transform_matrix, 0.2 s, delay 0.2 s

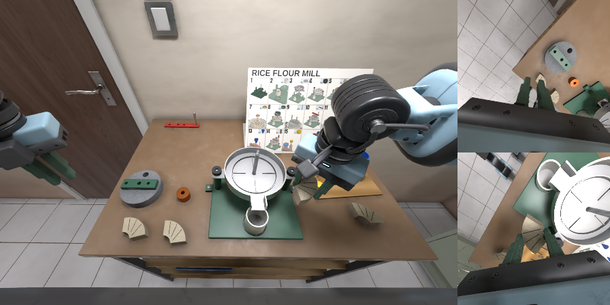R 385 -183 143, 1 2 -100, 65 76 2, 40. L 375 339 200, 0 0 -100, 51 -86 0, 15. Base. Head 0 47. Camera 184 0 474, 68 0 -73, 0 -100 0
right matrix: -0.764 0.645 0.011 0.385 0.645 0.763 0.021 -0.183 0.005 0.023 -1.000 0.143; gripper: 0.040
left matrix: 0.857 0.515 0.002 0.375 0.515 -0.857 -0.003 0.339 0.001 0.004 -1.000 0.200; gripper: 0.015
base: 0.000 0.000 0.000
head: 0.000 0.819

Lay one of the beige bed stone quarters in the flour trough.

right matrix: -0.709 0.704 0.036 0.419 0.705 0.708 0.032 -0.115 -0.003 0.048 -0.999 0.190; gripper: 0.034
left matrix: 0.857 0.515 0.003 0.375 0.515 -0.857 -0.004 0.339 0.001 0.005 -1.000 0.201
head: -0.001 0.816
